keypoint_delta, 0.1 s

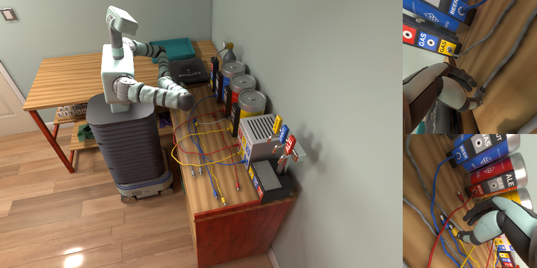R -101 1001 1191, 13 95 -29, 97 -6 25, 21, tips 13 23 105, 20 56 105, 6 56 105. L -159 1090 1473, -1 95 32, -98 6 -20, 21, tips 13 -23 104, 20 -56 105, 5 -56 105. Base. Camera 1114, -1 72 69, 100 1 0

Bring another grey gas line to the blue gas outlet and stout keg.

R500500500495501499504500501t500500500i500500500m500500500 L500511500504499500496499498t500500500i500500500m500500500 B500500500
